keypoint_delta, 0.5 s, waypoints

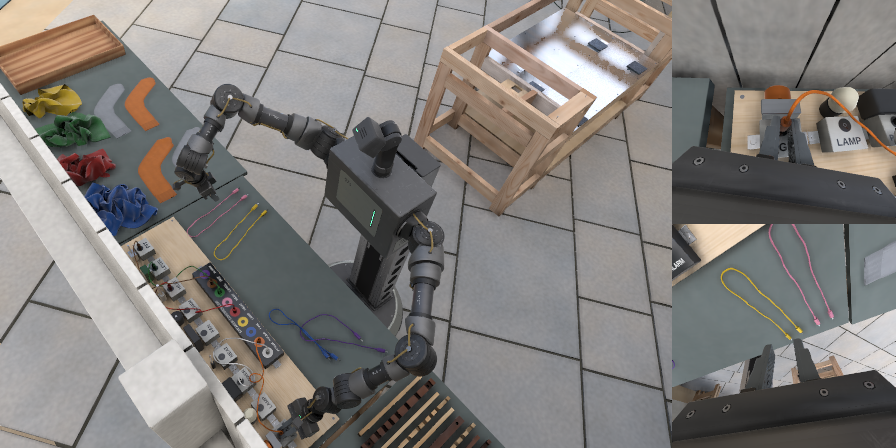R -323 1502 1118, 30 94 17, -49 0 87, 28. L -11 1660 309, -63 71 -31, -45 0 89, 12. Base. Camera 1745, 8 83 56, 100 -9 0

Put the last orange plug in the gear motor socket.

R500500500 L500508501505501488494501510 B500500500
